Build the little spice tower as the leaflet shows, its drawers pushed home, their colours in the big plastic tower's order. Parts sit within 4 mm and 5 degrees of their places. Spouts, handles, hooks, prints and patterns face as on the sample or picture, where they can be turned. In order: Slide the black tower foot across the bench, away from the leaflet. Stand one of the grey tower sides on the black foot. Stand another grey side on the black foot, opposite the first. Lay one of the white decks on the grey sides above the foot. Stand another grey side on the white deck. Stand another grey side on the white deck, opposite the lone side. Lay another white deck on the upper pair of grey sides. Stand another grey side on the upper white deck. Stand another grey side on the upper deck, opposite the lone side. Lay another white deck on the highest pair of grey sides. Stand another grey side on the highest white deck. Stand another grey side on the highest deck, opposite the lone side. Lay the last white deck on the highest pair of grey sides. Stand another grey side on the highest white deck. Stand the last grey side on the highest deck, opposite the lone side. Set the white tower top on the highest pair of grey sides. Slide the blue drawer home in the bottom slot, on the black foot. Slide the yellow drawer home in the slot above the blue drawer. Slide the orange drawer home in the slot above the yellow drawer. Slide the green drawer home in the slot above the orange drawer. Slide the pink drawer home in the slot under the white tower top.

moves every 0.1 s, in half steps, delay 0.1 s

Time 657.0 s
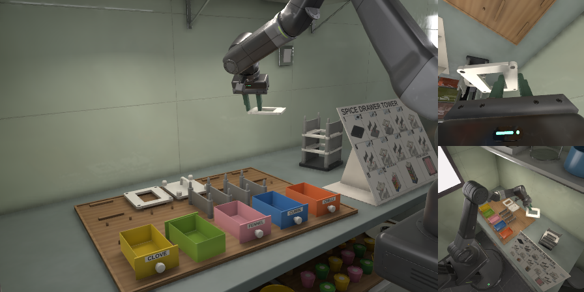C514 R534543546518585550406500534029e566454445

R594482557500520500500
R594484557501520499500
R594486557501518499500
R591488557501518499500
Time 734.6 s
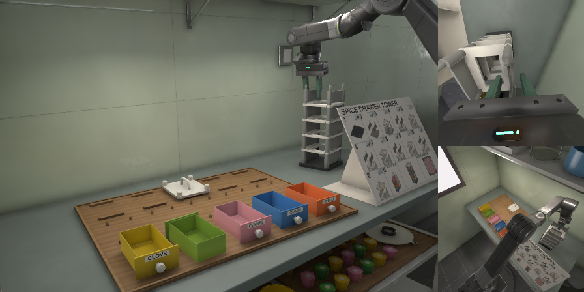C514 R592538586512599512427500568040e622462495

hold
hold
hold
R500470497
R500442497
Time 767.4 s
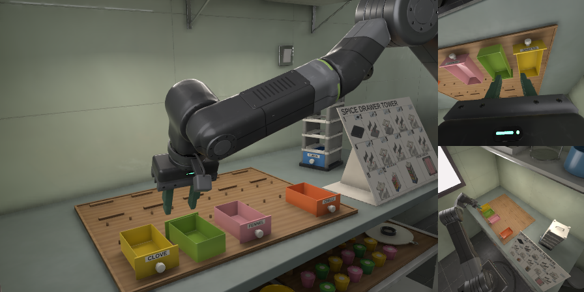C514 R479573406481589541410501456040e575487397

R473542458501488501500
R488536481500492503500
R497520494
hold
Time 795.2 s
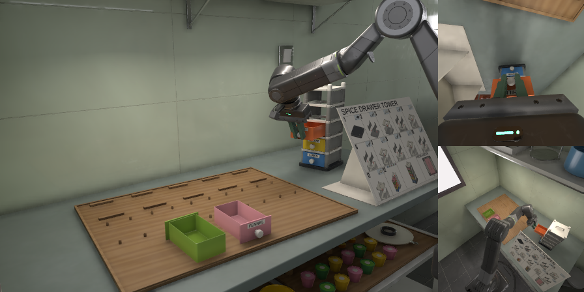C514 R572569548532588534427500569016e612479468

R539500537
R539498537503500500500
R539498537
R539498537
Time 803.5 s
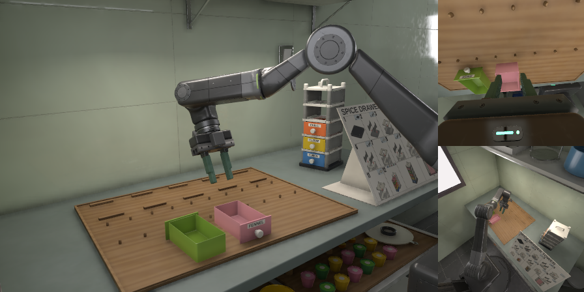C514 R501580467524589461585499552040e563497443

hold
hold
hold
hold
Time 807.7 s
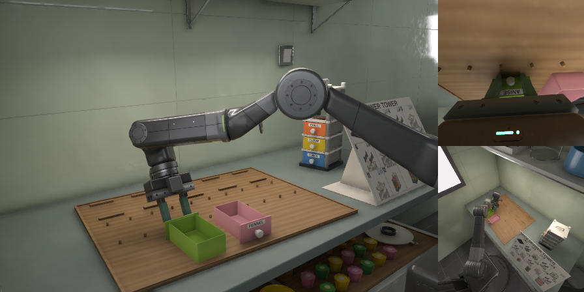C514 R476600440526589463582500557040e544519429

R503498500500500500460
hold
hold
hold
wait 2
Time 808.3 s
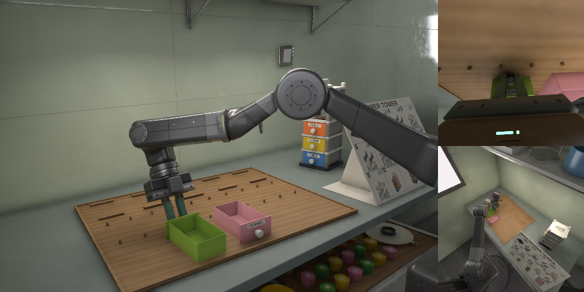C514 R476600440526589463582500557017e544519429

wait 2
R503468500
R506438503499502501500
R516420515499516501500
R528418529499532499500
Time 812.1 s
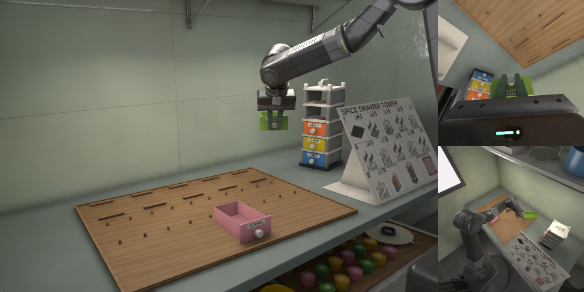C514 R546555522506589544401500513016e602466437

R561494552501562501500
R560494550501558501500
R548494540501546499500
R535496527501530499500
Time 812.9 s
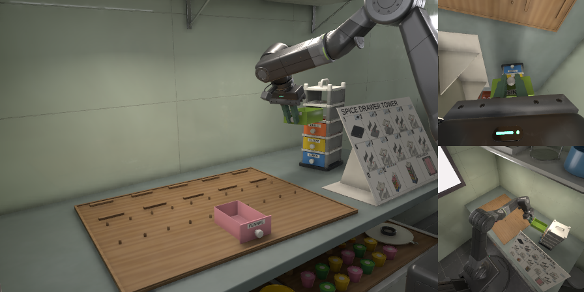C514 R564554538531589532427500569017e598473450

hold
hold
hold
R500500497
hold
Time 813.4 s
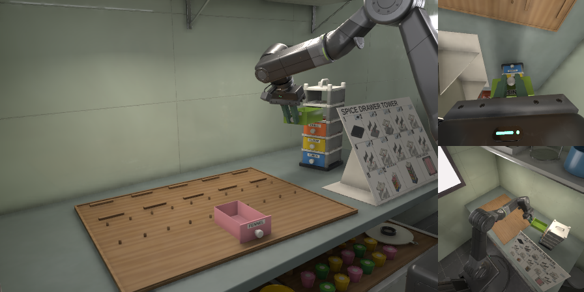C514 R564554538532589533427501569016e598473449

hold
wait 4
R507498507
R513500512503500500500
R516500515
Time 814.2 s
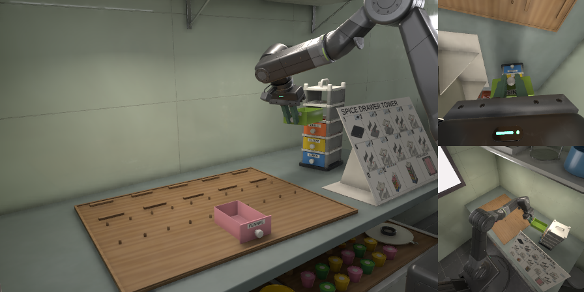C514 R564554538532589533427501569016e598473450

R516498515501500499500
R516498515
R517498514
R517498514
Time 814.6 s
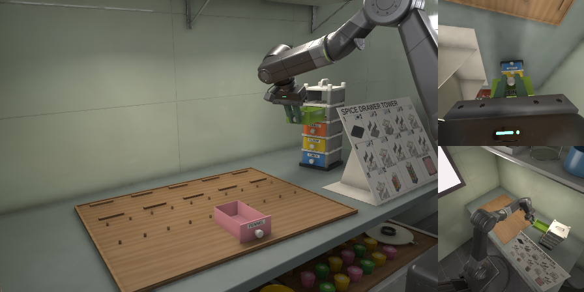C514 R567554542532589534427500569016e599473451

R517498514
R515500514
R516500515
hold
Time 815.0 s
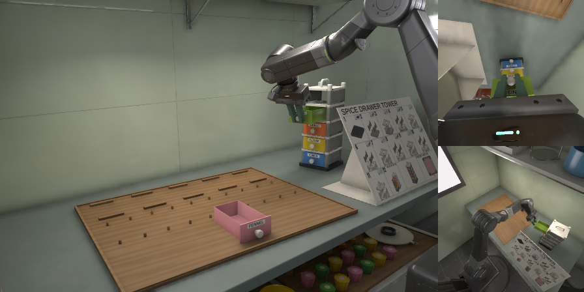C514 R570554545532589534427500568016e600473453

hold
hold
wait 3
R512500508
R519500515
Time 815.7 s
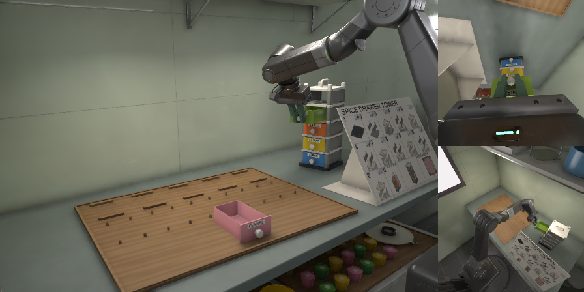C514 R571554546532589534427500568016e600474454

R523498519
R522498521
R520500519
R522502518
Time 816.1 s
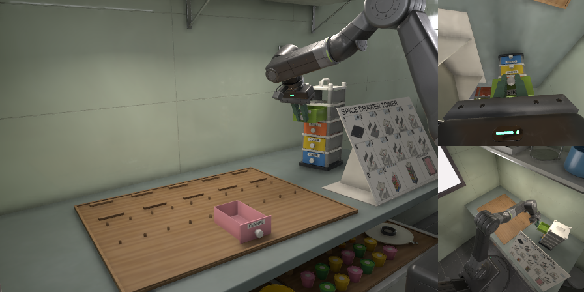C514 R575554550532589534427500568016e601474456

R522500518
R520500516
R514500511
hold
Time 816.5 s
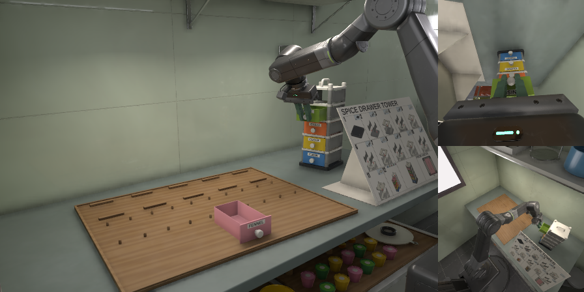C514 R578555554532589534427500568016e602475458

hold
R503498500503502500500
hold
hold
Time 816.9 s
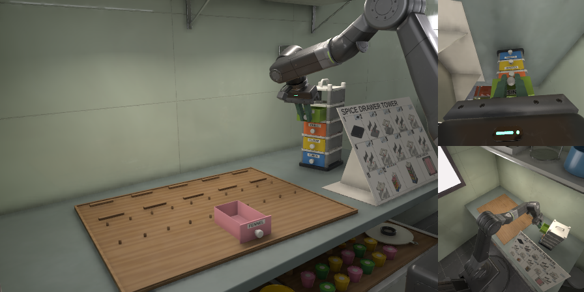C514 R579555554532589534427500569016e603475458

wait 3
R510498507
R517498514
R520498516
R522498518
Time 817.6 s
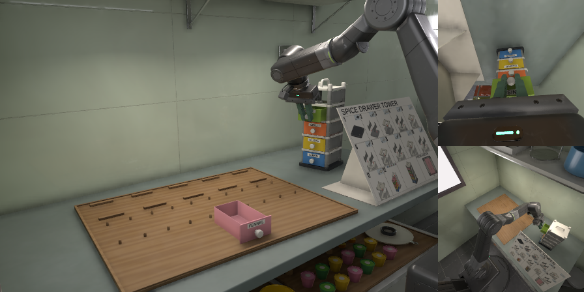C514 R580555556532588534427500569016e603475459

R522500518
R522500518
R519500518
R519500518
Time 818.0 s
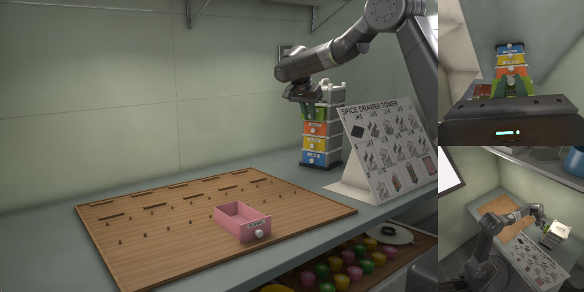C514 R584555560532588534427499569016e604476461

R519500515
R517500514
R516500512
R514500511
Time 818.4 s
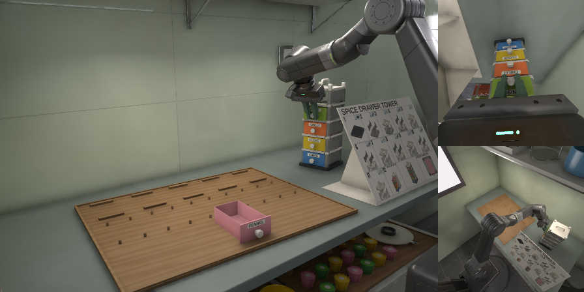C514 R587555563532589534427499569016e605477463

hold
hold
R504500501
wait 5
R504500501500500500524
R503498500
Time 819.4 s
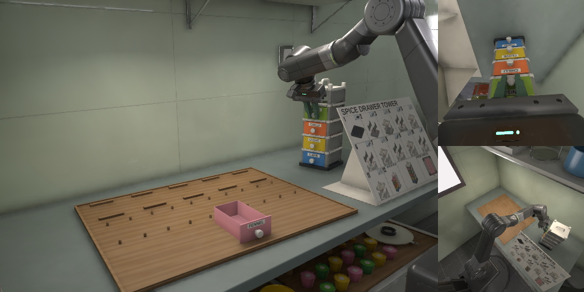C514 R588555564532589534427499569016e605477464

hold
R501498499
hold
hold
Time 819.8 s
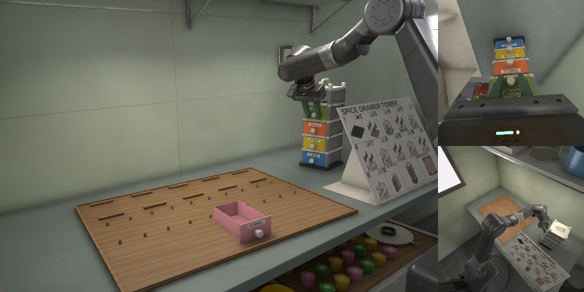C514 R588555564531589534427500569040e605477464

hold
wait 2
R488482483
R472466465
R457460443
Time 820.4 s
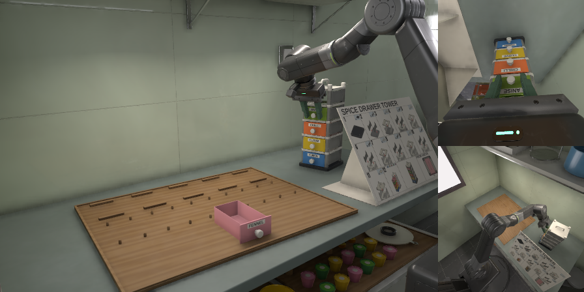C514 R587553563532589534427500569040e605476463

R448464424501496499500
R448476413500488500500
R450492407500482500500
R455504405500480500500
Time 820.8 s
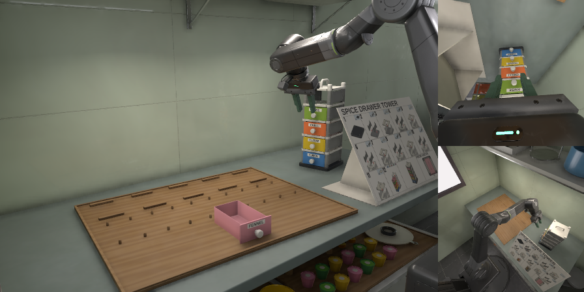C514 R576546548530588536424499566040e605471451

R456510404497478500500
R459512404497474500500
R460514405499472501500
R462516404499472501500
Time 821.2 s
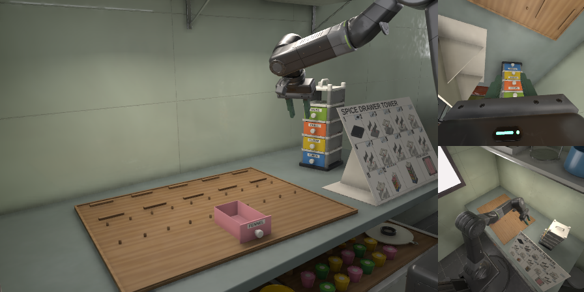C514 R566548527524588540414500551040e608465438

R462518404500472500500
R460518405500470500500
R459518404499470501500
R460518402497470500500
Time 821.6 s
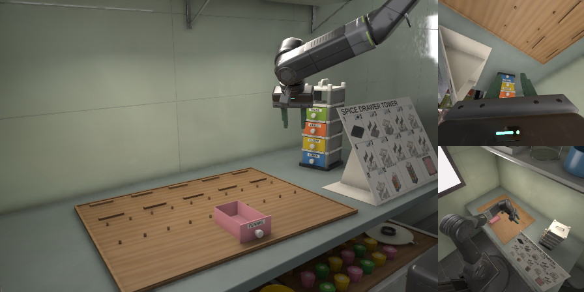C514 R557552506515588545405500531040e612461426

R462518404497468500500
R460518405499468501500
R460518405499468501500
R459520404497468500500
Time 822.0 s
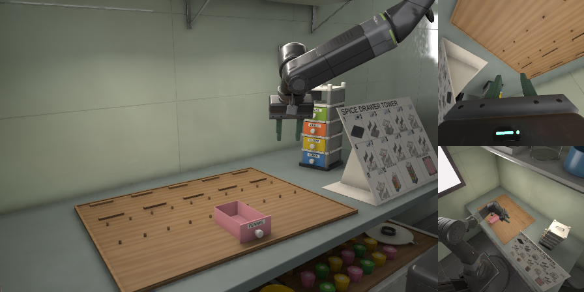C514 R548556484503588547400500507040e615459418

R459522404497470500500
R459524404499470501500
R459524404499470501500
R460526405497472500500
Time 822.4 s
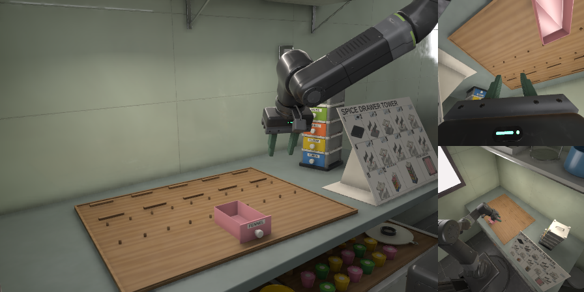C514 R539561462492589546401500483040e616459413

R460530408499472499500
R460536408500474500500
R462540409499476501500
R465548420497478500500
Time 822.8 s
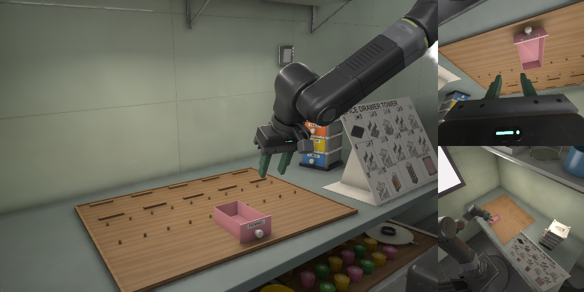C514 R530568441483589543407501463040e611460408

R471556434497480500500
R482554458499486501500
R492540479499490501500
R497522494
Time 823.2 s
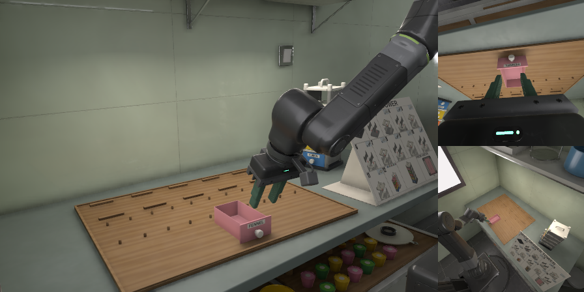C514 R523580427477589540414501450040e602463403

hold
hold
hold
hold
hold
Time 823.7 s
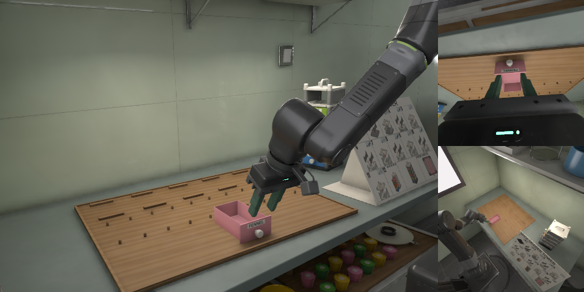C514 R523583426476589539415500448040e600464402

R502498504
hold
hold
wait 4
R502518504
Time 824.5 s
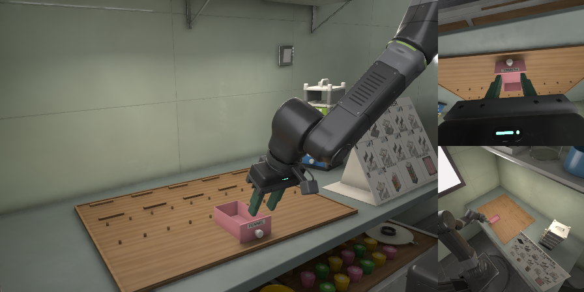C514 R523582426476589539415500448040e600464402

R500538508
R499546510
R500546508500500500500
R500542508
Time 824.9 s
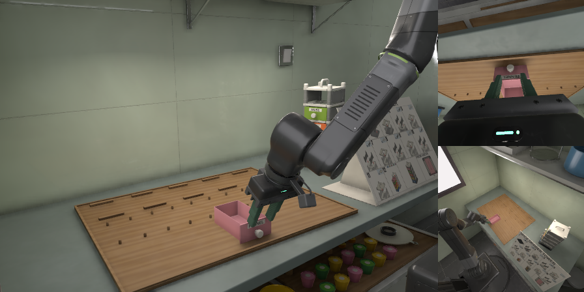C514 R522591428476589539415500448040e594467402

R499536507
R499530504
R500526503
R501516501
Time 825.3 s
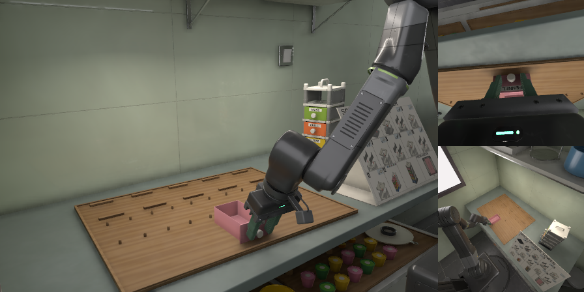C514 R522599429477589539415500448040e587470403

hold
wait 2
R501498501500500500460
hold
hold
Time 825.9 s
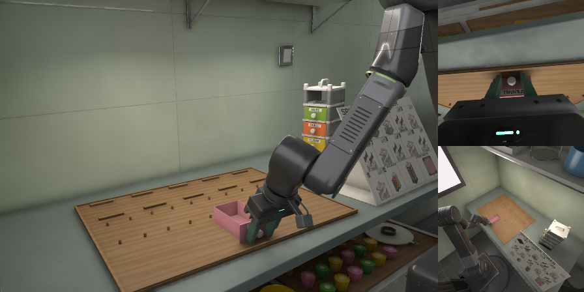C514 R522600429477589539415500448040e585471403

hold
hold
hold
hold
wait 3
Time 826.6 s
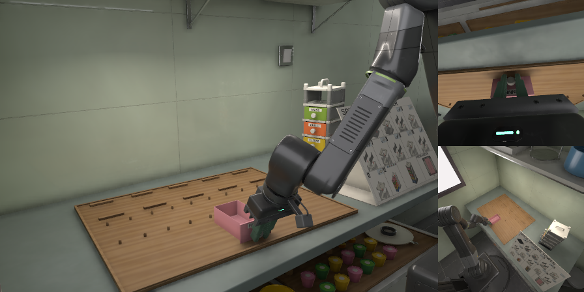C514 R522600429477589539415500448017e585471403

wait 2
R501472501
R503444506
R512426525500506500500
R520420549500512500500
